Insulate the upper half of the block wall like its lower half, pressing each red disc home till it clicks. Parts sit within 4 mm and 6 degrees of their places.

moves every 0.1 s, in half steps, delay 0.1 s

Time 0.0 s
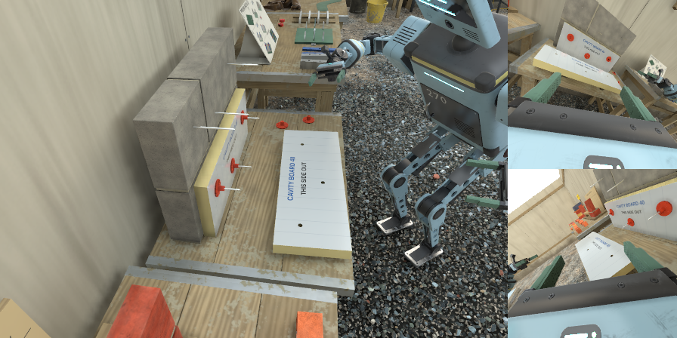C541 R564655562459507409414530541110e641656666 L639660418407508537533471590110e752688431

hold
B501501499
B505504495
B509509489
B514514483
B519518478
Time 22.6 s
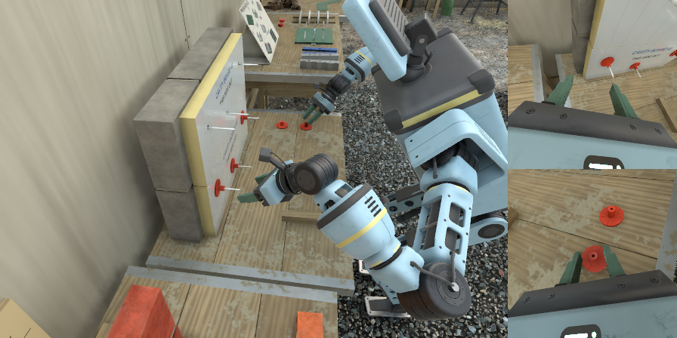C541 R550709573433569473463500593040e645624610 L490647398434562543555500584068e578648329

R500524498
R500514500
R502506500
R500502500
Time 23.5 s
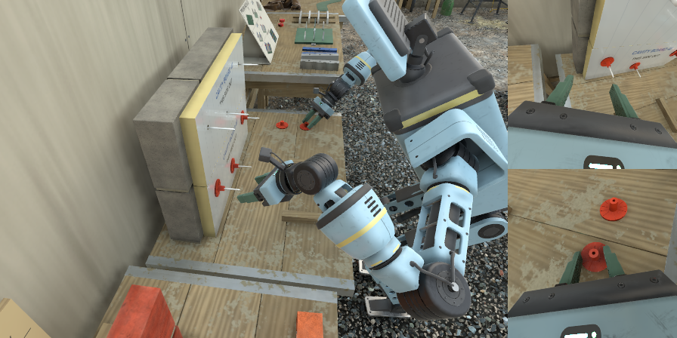C541 R550713572433569474463500593033e644629611 L490647398434562543555500584068e578648329

hold
hold
hold
R500480502
R493456503
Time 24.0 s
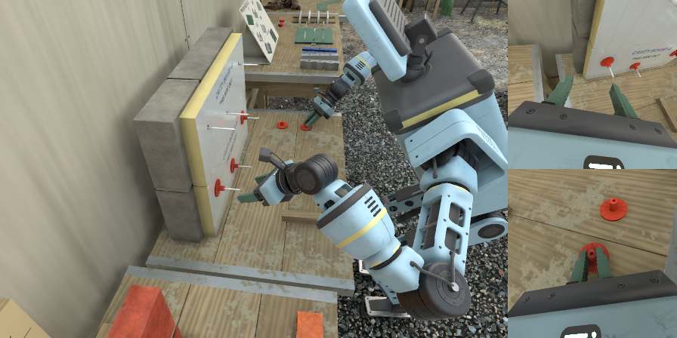C541 R550713572433569474463500593016e644629611 L490647398434562543555500584068e578648329

R476436510502498502500
R459424516503496505500
R459438516503498505500
R468460513501498504500
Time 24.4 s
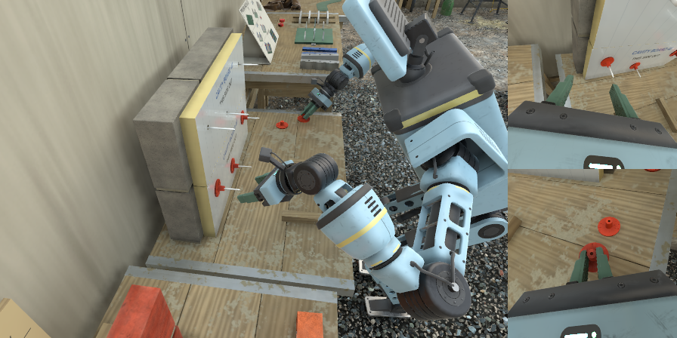C541 R547703574432569474463499593016e644621610 L490647398434562543555500584068e578648329

R474470512501498504500e486480500
R476472512e474460496
R476474512502500502500e461444492
R474474512501498504500e452432484
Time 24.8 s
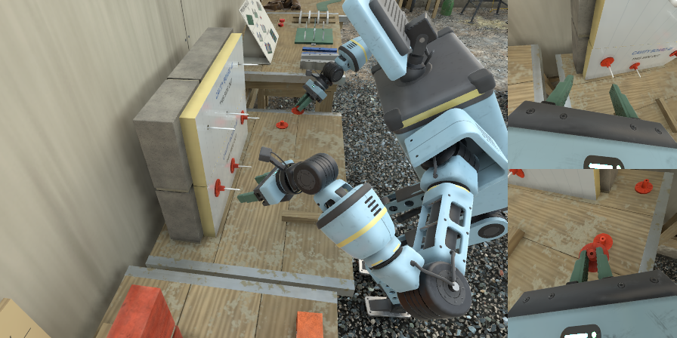C541 R539693577431567474461496592016e641616610 L490647398434562543555500584068e578648329

R470470513503498505500e433412477
R464468512503498505500e417402462
R460468512503498505500e419416459
R460466512503496505500e435438461
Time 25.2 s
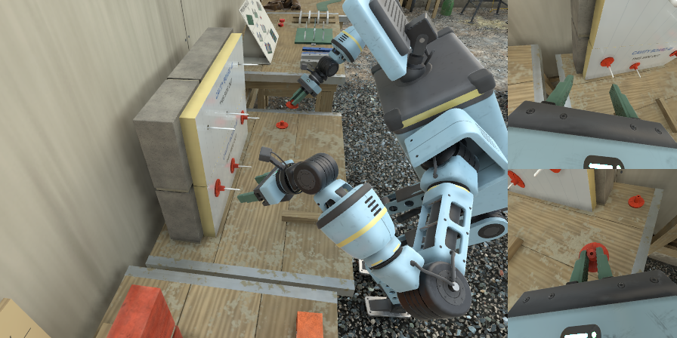C541 R533687580429566474460493592016e627597604 L490647398434562543555500584068e578648329

R448454522503496507500e445450463
R431442527505494509500e449462466
R421432526510492512500e462476474
R421426524514490516500e476488484
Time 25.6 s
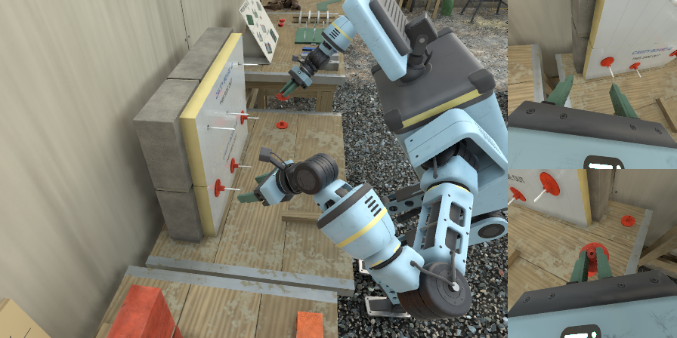C541 R521677584427563473457488590016e613586596 L490647398434562543555500584068e578648329

R432426518515486521500e494504501
R442430507518484525500e504512511
R458440499520484527500e514518516
R469448493520484527500
